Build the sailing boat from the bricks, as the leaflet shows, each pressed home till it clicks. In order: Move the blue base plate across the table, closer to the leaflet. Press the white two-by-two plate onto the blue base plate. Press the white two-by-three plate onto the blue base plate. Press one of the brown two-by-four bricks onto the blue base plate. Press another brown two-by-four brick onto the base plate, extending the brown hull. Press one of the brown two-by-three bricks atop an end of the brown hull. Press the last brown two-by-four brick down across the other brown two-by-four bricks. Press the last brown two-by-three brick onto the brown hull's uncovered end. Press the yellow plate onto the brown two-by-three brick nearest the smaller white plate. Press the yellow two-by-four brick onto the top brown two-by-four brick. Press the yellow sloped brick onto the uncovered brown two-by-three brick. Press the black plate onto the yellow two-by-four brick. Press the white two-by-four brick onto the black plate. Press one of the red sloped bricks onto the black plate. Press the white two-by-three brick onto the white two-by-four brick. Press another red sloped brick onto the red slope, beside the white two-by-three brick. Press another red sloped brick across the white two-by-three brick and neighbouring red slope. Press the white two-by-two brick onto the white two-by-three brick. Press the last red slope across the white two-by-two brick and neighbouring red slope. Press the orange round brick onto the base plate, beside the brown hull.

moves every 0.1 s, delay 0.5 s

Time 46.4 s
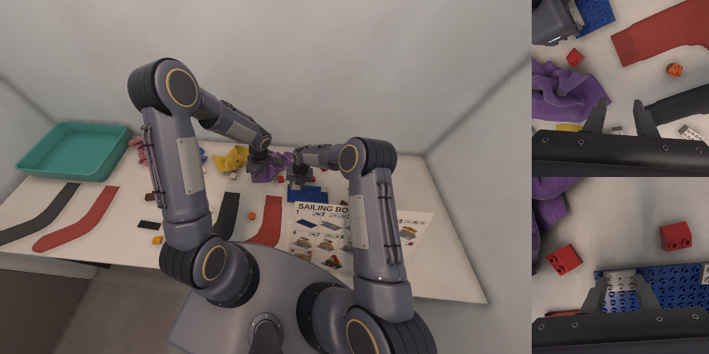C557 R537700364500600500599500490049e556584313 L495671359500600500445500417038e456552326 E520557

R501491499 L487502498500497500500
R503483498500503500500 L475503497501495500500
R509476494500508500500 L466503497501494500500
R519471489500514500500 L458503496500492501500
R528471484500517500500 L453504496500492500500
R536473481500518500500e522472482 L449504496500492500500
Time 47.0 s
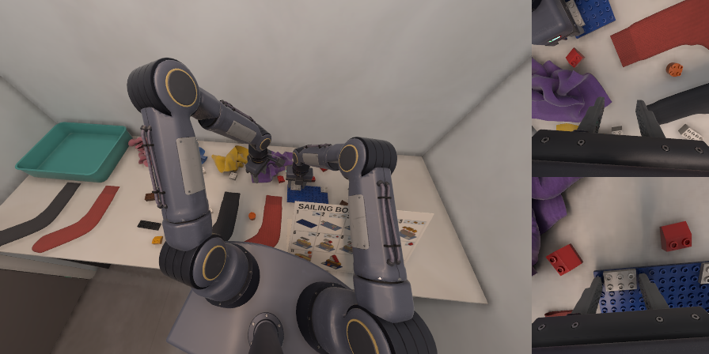C557 R537699364500600499599500490054e556583313 L493671359500600500446500416046e455552326 E520557

R538475480500519500500e523474481 L447504496500492500500
R539477480500519500500 L448503496500492500500
R540478479500519500500 L448503495500491501500
R541480478500518500500 L447503495500491501500
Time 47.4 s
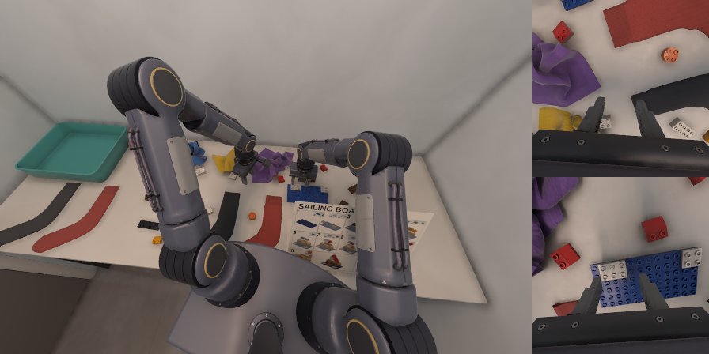C557 R543689361500600500597500475054e560572307 L477673358500600500455500411046e446550323 E520557

R540482479500518500500 L449503496500492500500
R540484479499518500500 L449504496500492500500
R541485479499519500500 L448504496500492501500
R541488479500519499500 L448504497501492501500
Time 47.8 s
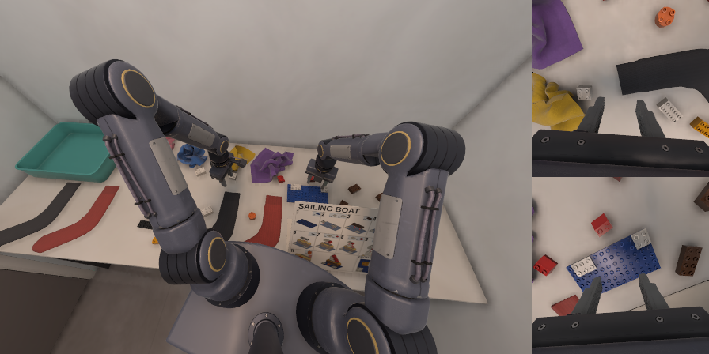C557 R560678352500600500586500448054e570561298 L454675357500600500466500406046e435550318 E520557

R538493480500519499500 L448504496501492500500
R529500484500517500500 L448505496500492500500
R519507490500513500500 L447507496500492500500
R510509495500508500500 L448508496500492500500
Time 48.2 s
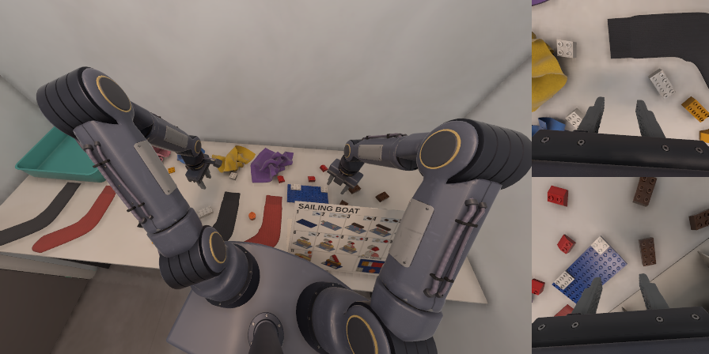C557 R577671344500600500568500427054e577554289 L431677355500600500478500402046e426552314 E520557

L448508496500492501500
R501501498 L449510495500491501500
L451512495500491500500
L452515496500492500500
